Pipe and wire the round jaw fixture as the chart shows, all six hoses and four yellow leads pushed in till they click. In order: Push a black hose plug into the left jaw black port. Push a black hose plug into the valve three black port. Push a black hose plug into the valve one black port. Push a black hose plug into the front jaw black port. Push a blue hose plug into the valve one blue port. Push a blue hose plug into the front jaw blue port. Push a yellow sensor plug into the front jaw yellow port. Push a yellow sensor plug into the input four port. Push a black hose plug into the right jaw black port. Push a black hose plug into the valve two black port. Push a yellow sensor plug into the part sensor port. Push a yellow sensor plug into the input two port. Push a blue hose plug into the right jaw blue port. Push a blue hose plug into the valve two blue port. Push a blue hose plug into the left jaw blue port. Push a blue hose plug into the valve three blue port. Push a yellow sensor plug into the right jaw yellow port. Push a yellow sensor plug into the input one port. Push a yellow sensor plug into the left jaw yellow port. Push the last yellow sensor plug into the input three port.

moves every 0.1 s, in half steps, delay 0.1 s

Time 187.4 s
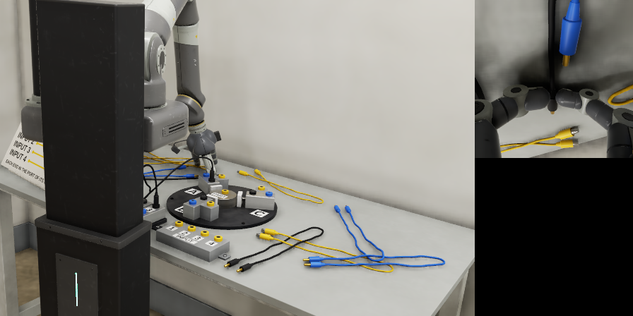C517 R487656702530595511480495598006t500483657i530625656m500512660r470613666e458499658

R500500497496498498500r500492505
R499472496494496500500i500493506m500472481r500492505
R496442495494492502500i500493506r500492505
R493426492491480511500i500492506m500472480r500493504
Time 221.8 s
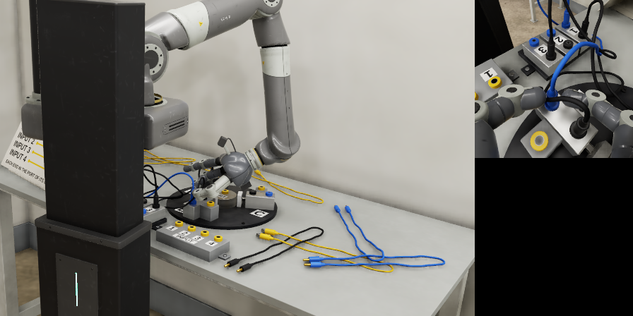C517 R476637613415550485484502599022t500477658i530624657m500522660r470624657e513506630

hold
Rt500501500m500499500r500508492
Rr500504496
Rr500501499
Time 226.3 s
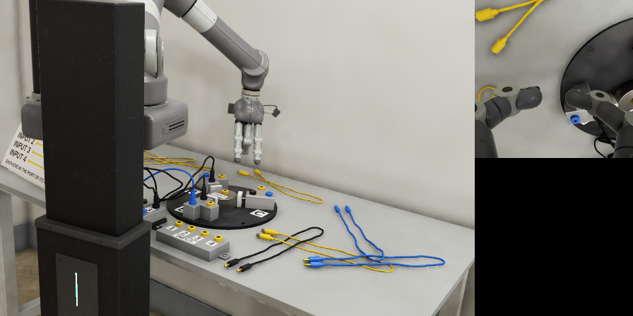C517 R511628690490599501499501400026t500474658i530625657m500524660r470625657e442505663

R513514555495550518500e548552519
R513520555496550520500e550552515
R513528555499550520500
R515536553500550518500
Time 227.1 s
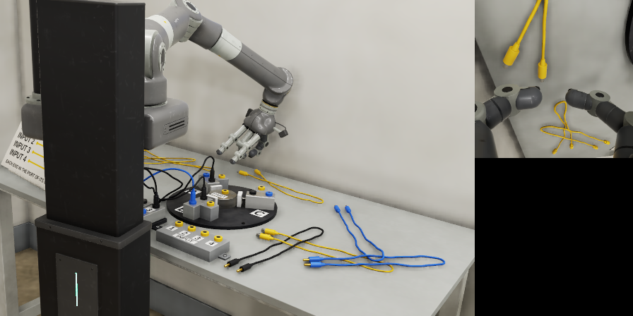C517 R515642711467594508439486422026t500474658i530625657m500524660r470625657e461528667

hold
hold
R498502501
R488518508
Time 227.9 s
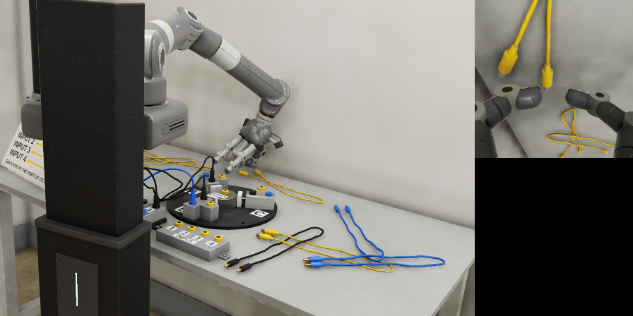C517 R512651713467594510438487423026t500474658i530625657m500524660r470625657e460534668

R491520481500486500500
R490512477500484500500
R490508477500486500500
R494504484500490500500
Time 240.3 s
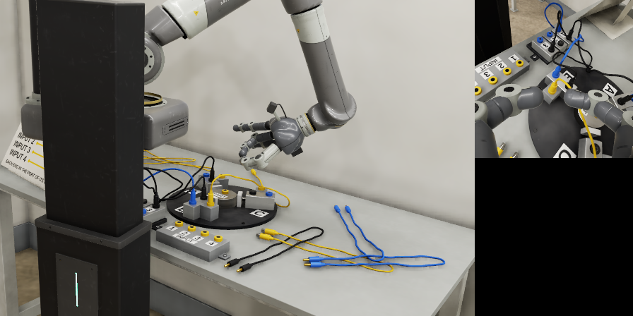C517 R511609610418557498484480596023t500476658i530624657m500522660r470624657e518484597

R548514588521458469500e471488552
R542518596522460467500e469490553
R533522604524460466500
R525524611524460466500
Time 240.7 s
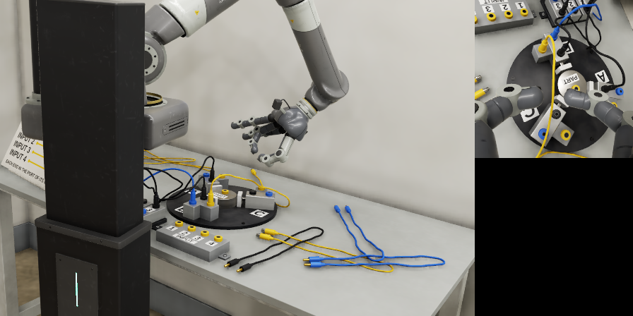C517 R521613631437576485448473581023t500476658i530624657m500522660r470624657e512483608

R518524615525460468500
R510526621526460466500
R506528622529460467500
R500528622531460468500
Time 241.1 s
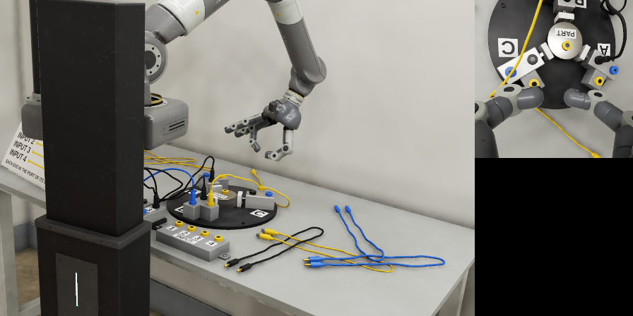C517 R524619657462591485420476555023t500476658i530624657m500522660r470624657e506483618

R496530620532462470500
R495530619533462471500
R492532619536460474500
R493534617538460477500
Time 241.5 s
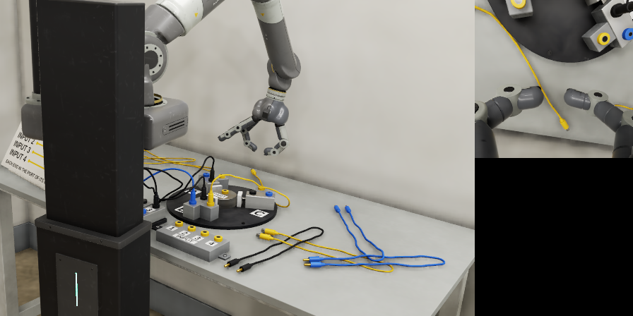C517 R524626684484599500404485523023t500476658i530624657m500522660r470624657e502485626

R494538614538460480500
R494546609538460486500
R495554600536464490500
R499558572529474493500
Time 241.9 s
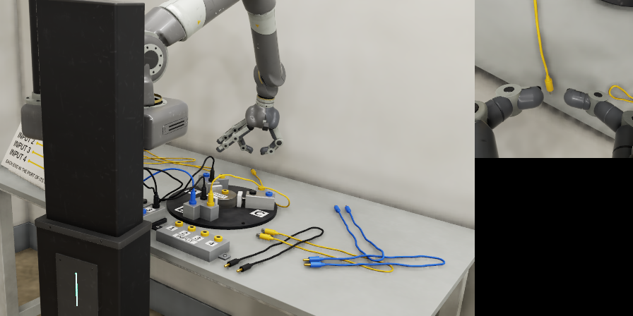C517 R523636709492597523401494490023t500476658i530624657m500522660r470624657e506496631

R500552543520484496500
R499532517511492498500
R501512502
hold
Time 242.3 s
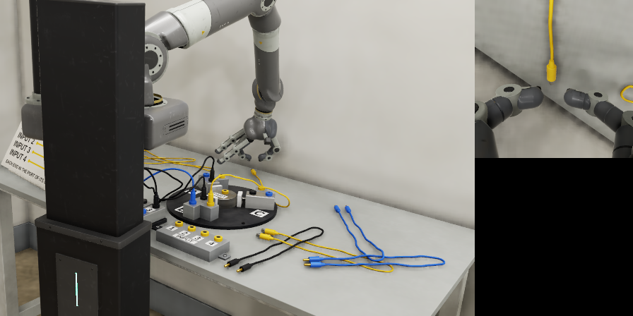C517 R523643716492595530402498481023t500476658i530624657m500522660r470624657e510503632

hold
hold
hold
R502522499500498500500
R502544499500496500500
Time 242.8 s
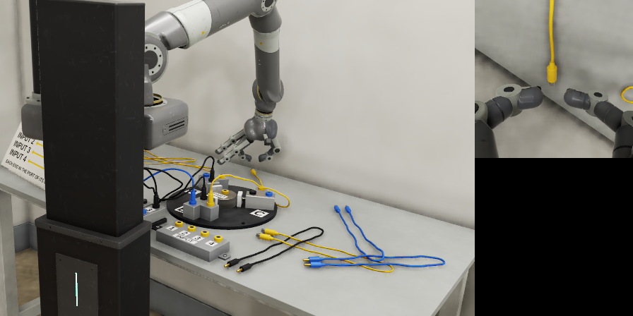C517 R523643715492595531402498481023t500476658i530624657m500522660r470624657e511505632

R502554499500496500500
R502548499500496500500e506538513
R500538497
R500526500
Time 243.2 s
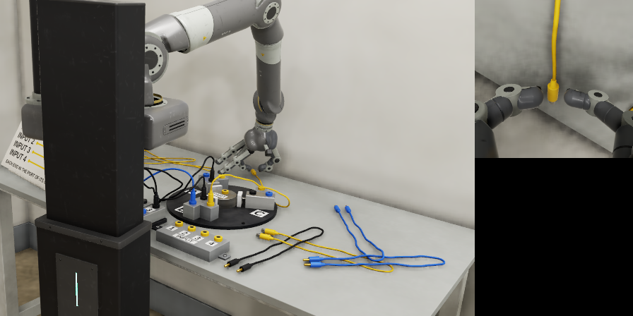C517 R523655715490595530402497478023t500476658i530624657m500522660r470624657e513513634

R500512500
R499504498
hold
Rt500504501m500495500
hold
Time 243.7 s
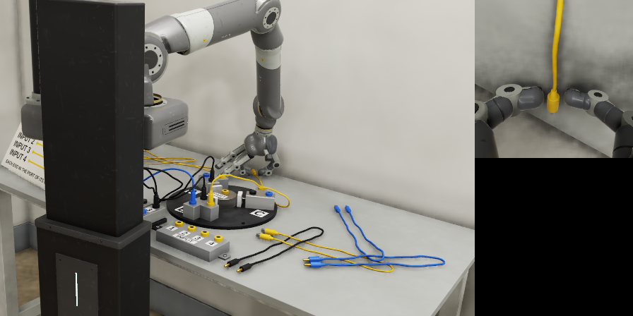C517 R523656715491595530402497478021t500477657i530625656m500521660r470624657e513514634

Rm500495500
Rt500503500m500495500
Rt500503500m500495500
Rm500495500
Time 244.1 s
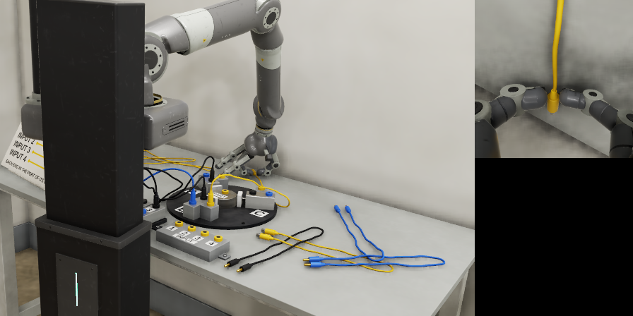C517 R523656715491595530402497478010t500481657i530626656m500515660r470624657e513514634

Rt500503501m500495500
Rt500501499i500498502m500495497r500499501
Ri500497503r500497503
Rt500503499i500496503m500494497r500495504
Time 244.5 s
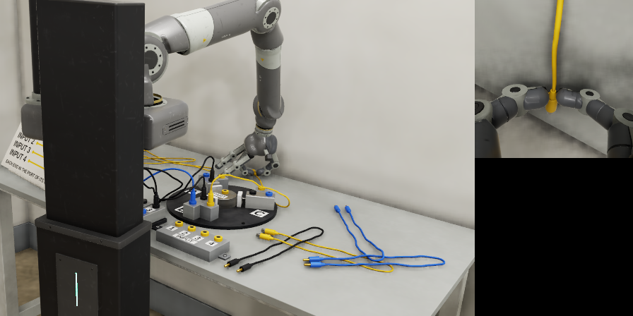C517 R523656715490595530402497478007t500482657i530625657m500512660r470624658e513514634

Rt500503499i500496504r500494505
hold
Rt500504498i500493506m500493496r500496503
R499486496500502500500t500505498i500494505m500492496r500496503
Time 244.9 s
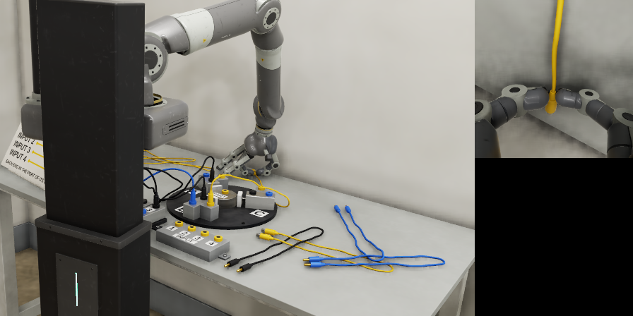C517 R523656715490595530402497478007t500482657i530624657m500512660r470618663e513514634

R502456490499508498500
R510432475493518498500t500506497i500494505m500491495r500497503
R516424451484532500500t500507497i500494505m500490495r500496503
R524432436479542503500m500489494
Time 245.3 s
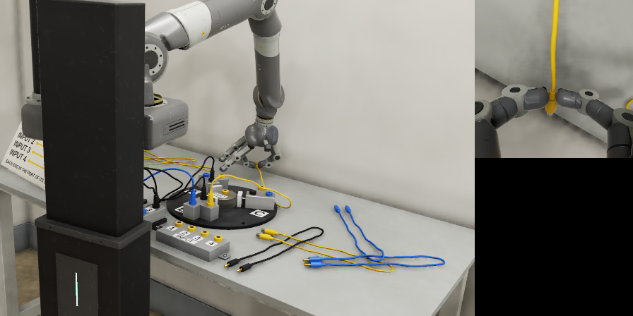C517 R525644709494596526400496493006t500482658i530617664m500512660r470614666e508500632

R526450429476546505500t500508496i500498502m500488493r500499500
R526464427475548508500m500487493r500499501
R528474428475550511500t500508496i500502499m500490495r500498501
R528480425475550514500m500489495r500497502
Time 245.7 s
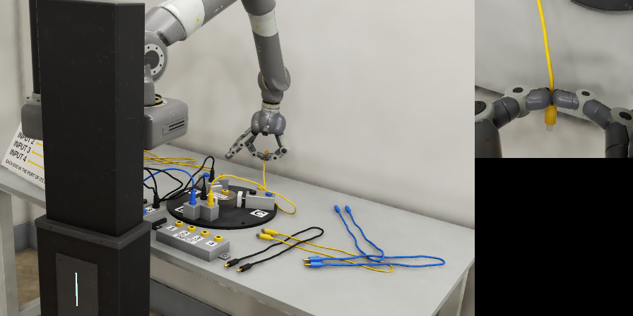C517 R531635693495599511405492530000t500486656i530614666m500508659r470612667e502490631

R526484424476548515500t500507497i500501499m500488493
R524484421476548515500t500508496i500499501m500486492r500498501e502494493
R518484418478548517500t500509495i500497502m500485491r500497502e506496489
R511486416480546520500e515498481
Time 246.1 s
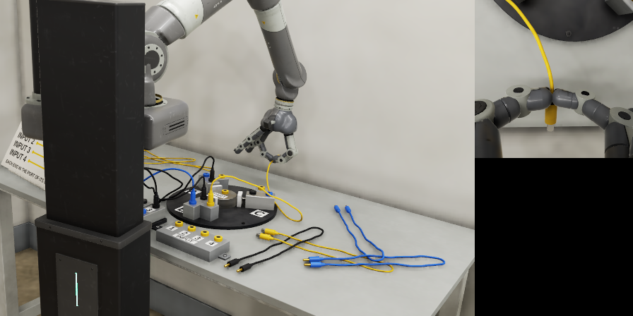C517 R535631675485599498424489564000t500486657i530614666m500508659r470608669e503488628

R507488411480546523500t500510495i500499501m500484490r500497501
R502486405481546524500t500511494i500497502m500483489r500498501
R497486402483546526500
R490486397481544527500t500512494i500499501m500481488r500498501
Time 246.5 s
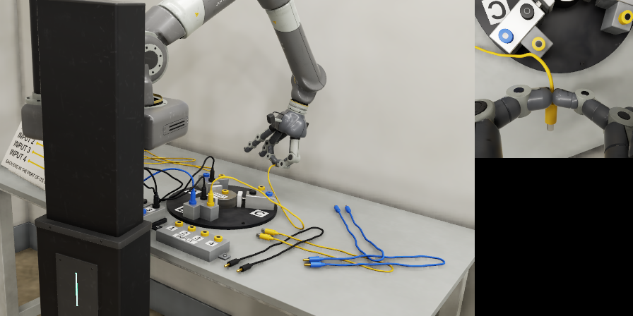C517 R535628655466594494453489587000t500486657i530610668m500508660r470606671e508487621

R480486392481544530500t500512493i500498501m500480487
R472488389484544533500t500513492r500497502
R464490388486542533500t500514492i500499500m500478485
R459490390489540533500i500497502r500497502
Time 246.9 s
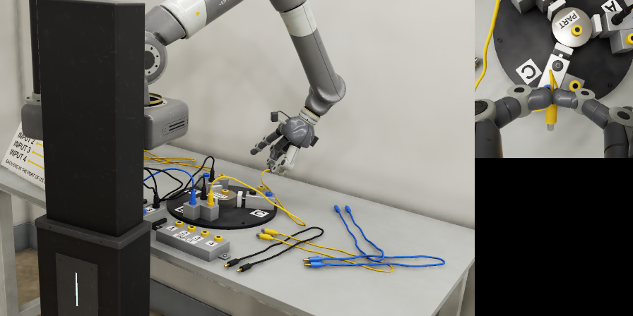C517 R529625631444583499487493599000t500487658i530608669m500508660r470603672e515487610

R459492392493542535500t500514491i500495503m500477484e537512439
R459494398496544535500e539518432
R457496402499544533500t500515490m500476482r500497501
R454498408504544531500t500516490i500497502m500475482r500497501
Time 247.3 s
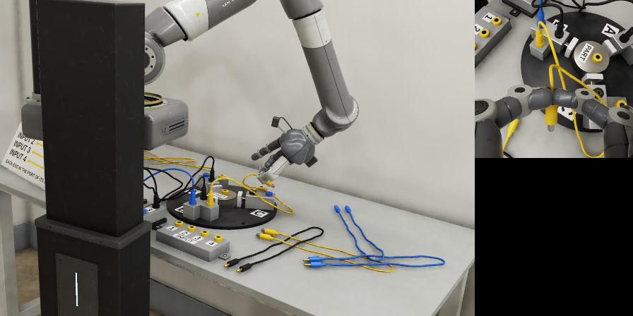C517 R519623609428567518521496598000t500487658i530604672m500508660r470600674e522489594

R452500412506546532500
R453500416509546529500t500517489i500497502m500474481r500498501
R452502420511546525500i500498501m500473480r500498501
R450506421514546522500
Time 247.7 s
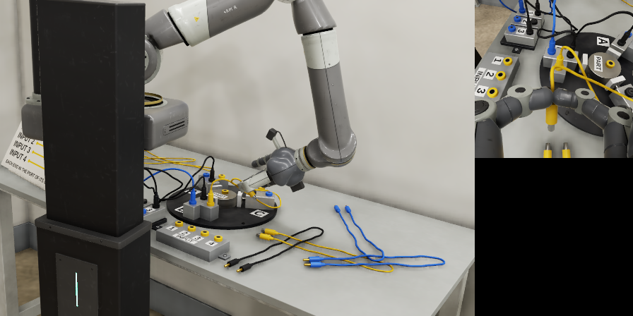C517 R508623591428549549555498584000t500488658i530601674m500508661r470597675e529495571

R451508426517548520500e512548380
R452518427519548518500t500517488i500499500m500472479r500498501
R451530429519546518500
R459542440515536514500i500498501
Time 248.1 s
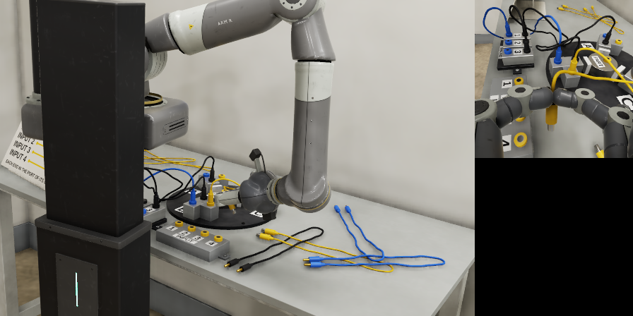C517 R498626575445531578581498558000t500488658i530600674m500508661r470596676e530509542

R474550461511522506500t500515491i500496502m500476484r500497501
R487542482505512503500t500511493i500495502m500481488r500496502
R495520494t500513492i500497501m500479486r500498501
R499504498t500515490i500498501m500476483
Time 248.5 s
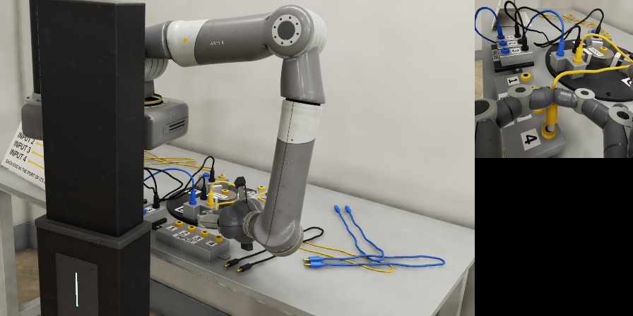C517 R494634570454524586588498548000t500487659i530595676m500508661r470592677e528521530

Rt500514491i500498500m500477484
Rt500511493i500496501m500482488r500498501
Rt500509495i500497501m500485491r500499500
R498500501505500506500i500501500r500501500
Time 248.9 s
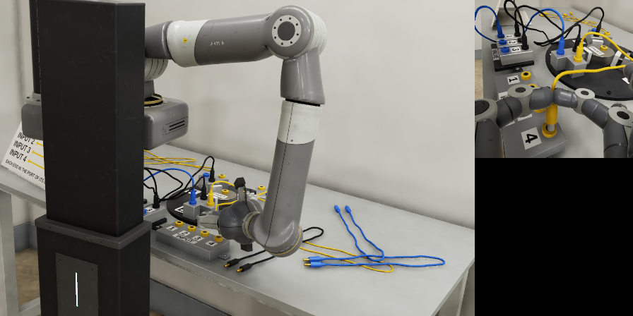C517 R494634570454525585588498548000t500487659i530592677m500508661r470591678e529521531

R498502504517498517500r500502499
R498504501519498518500
R502506496511500509500t500511493i500501499m500482488r500501499
R500506497t500510493i500499500m500483489
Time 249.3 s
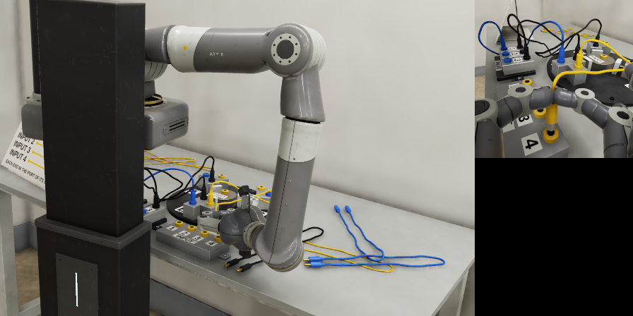C517 R494635570452511587587502549000t500488659i530594677m500508661r470593677e528530527

R497508503t500509494i500500499m500485490
R497510505i500501500
R497510505
R497508503
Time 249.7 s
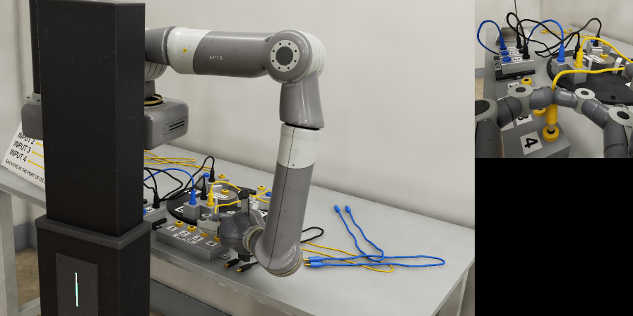C517 R494637571452511587587502548000t500488659i530594676m500508661r470594676e529532527

R500506500
R503504495t500510494m500483490r500501500
R507504486t500512492m500481487
R510504481t500513491m500478485
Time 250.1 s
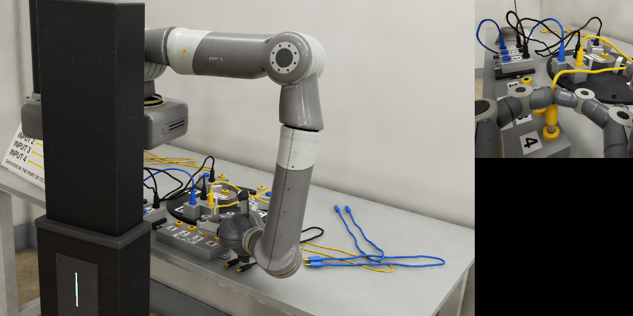C517 R494637571452511587588502548000t500487659i530594676m500508662r470595676e528532527

R511504480t500515490m500476483e499510496
R511506480t500517488m500473480
R511506482t500519487m500471478
R508508485t500519486m500471477
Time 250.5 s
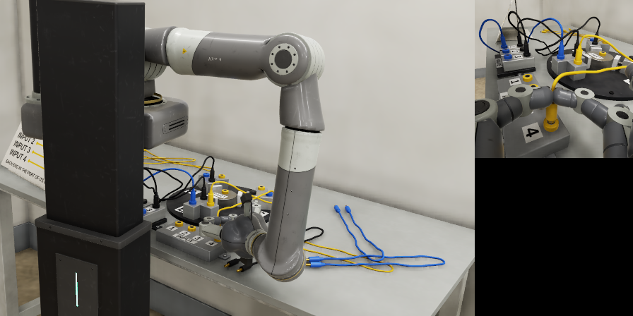C517 R496637568452510587588502548000t500487660i530594676m500507662r470595676e528533526

R505510488m500470477
R503512492t500520486
R502514493
R502512493
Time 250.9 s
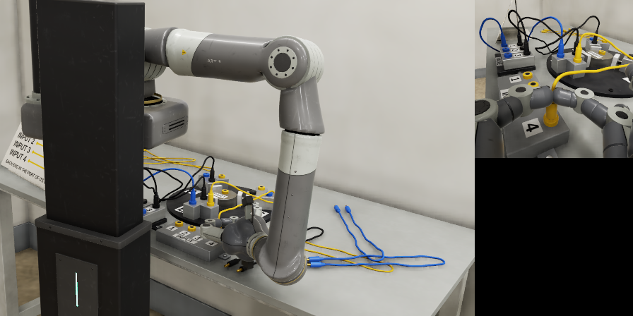C517 R496639567452510587588502548000t500488660i530594676m500508662r470595676e528535525

hold
hold
R503506492t500517487i500503498m500473479r500503499
R503502492t500506492i500514492m500488488r500514493
R502500493t500494498i500517490m500507496r500524486
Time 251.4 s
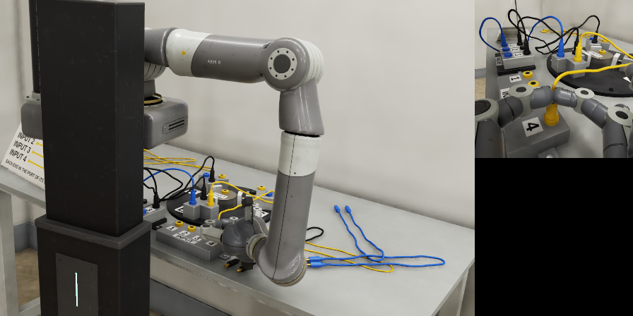C517 R496639567452510587588502548000t500488660i530596676m500508663r470597676e528535525

Rt500489498i500523486m500514498r500521486
Rt500488499i500519487m500515499r500517487
R502500499500500500500t500491500i500513490m500511501
Rt500496500m500503500r500508493
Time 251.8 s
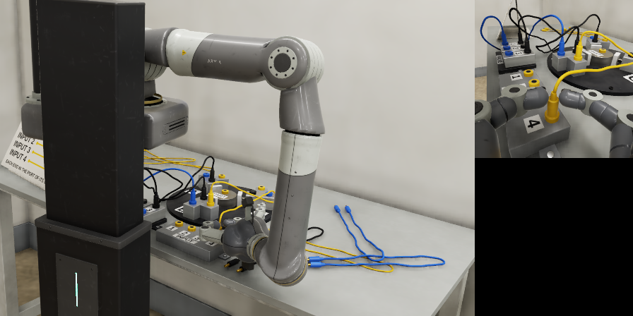C517 R496639566452511587587501548019t500478658i530622660m500521660r470619662e528534525

Rt500499500r500503497
R502500496i500503497r500501499
R513496478r500501499
R524490458t500499500m500502500r500503497
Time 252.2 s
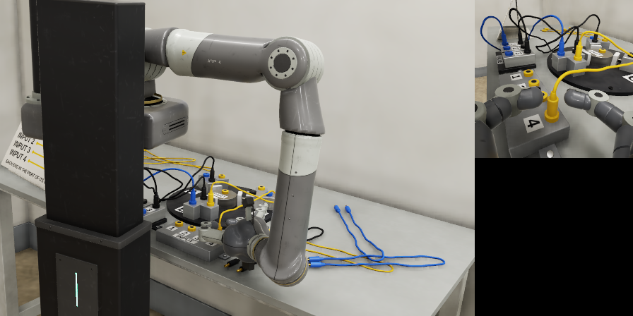C517 R497639565452510587587502549023t500476658i530622659m500522660r470623659e527534524

R528478449497500500500r500503497
R526466451494504500500
R522456462480512496500
R515454471467520492500e493396525
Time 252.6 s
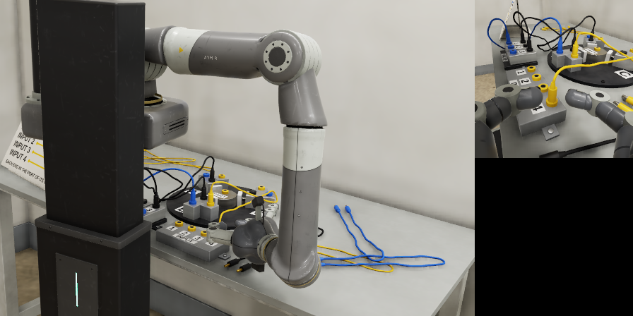C517 R503633555454515588589503546025t500475658i530623659m500524660r470622659e524525521

R508466485458524491500e495390546
R505482493455526494500e496400556
R503490497452526497500
R502496499451526498500
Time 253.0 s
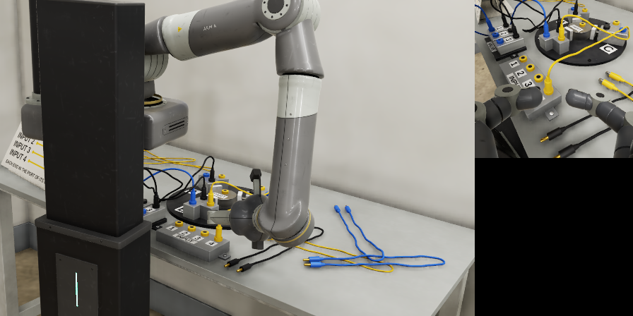C517 R505627552472545585596510526026t500475658i530623659m500524660r470622659e523503533

R504498505452526500500
R507498508453526501500
R512498511453526501500
R519500515453526501500
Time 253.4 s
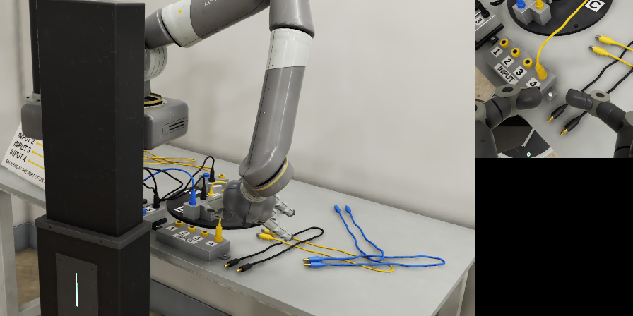C517 R507628552488573567599516501026t500475658i530623659m500524660r470622659e521487551

R524502521455528500500e481448615
R528502523455530500500
R528502520456532501500e465456612
R524504516456532504500e458460595
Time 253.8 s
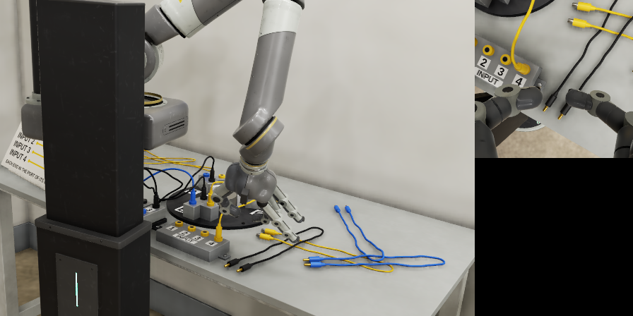C517 R513629556499592540595513473026t500475658i530623659m500524660r470622659e516476576

R518506505456528507500e462474594
R513508497457526508500e469490596
R508510488457526511500e482512601
R504512478458526516500
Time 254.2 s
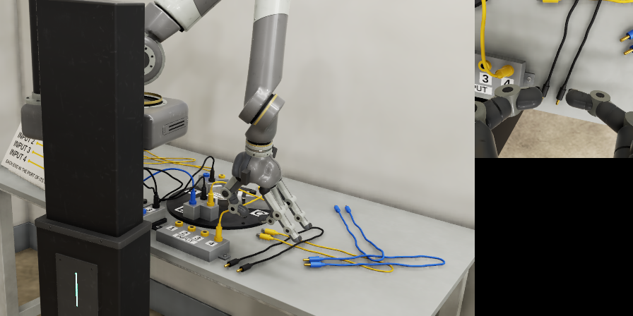C517 R516630555499600509585506448026t500475658i530623659m500524660r470622659e510474596

R501524470458524518500
R499538469459522520500e516596616
R499548474469518516500e525590571
R498556483481510511500e532578536
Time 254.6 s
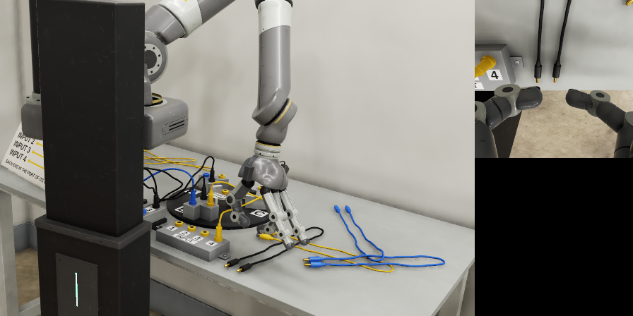C517 R515636548484597481574499432026t500475658i530623659m500524660r470622659e513491618

R498544491491504505500e524554519
R500520500497500503500e509522508
Re501502502
hold
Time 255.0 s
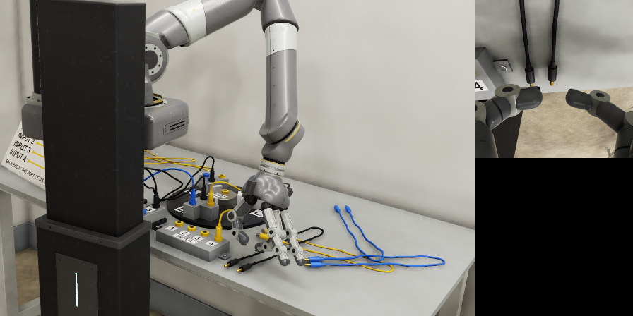C517 R515643546479595475571498430026t500475658i530623659m500524660r470622659e516498620

R499500498
R495516491
R490538482
R491548481
